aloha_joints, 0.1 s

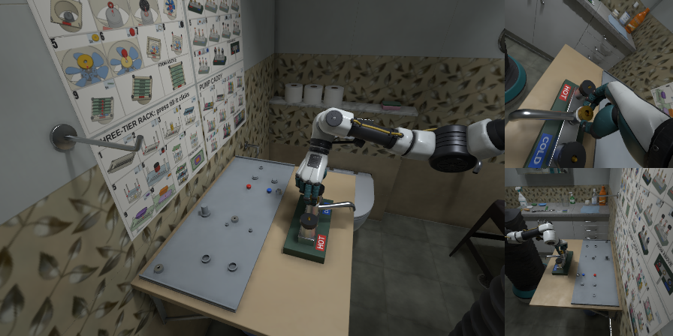R joints 27 33 76 65 -93 -69, 490 -372 129, 0 0 -100, 40 92 0, 25, tips 13 26 124, 24 66 125, 6 66 125, -10 40 64, -21 39 58. Torso joints 412. Base. Camera 603 241 638, 10 -83 -55, -100 -9 -3
[0.476, 0.577, 1.323, 1.140, -1.617, -1.198, 0.26, 0.013, 0.026, 0.124, 0.024, 0.066, 0.125, 0.006, 0.066, 0.125, -0.010, 0.040, 0.064, -0.021, 0.039, 0.058, 0.412, 0.000, 0.000, 0.000]

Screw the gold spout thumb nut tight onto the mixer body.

[0.283, 0.617, 1.569, 1.031, -1.349, -0.708, 0.09, 0.018, 0.047, 0.118, 0.023, 0.056, 0.122, 0.006, 0.058, 0.122, -0.010, 0.040, 0.061, -0.020, 0.040, 0.056, 0.412, 0.000, 0.000, 0.000]
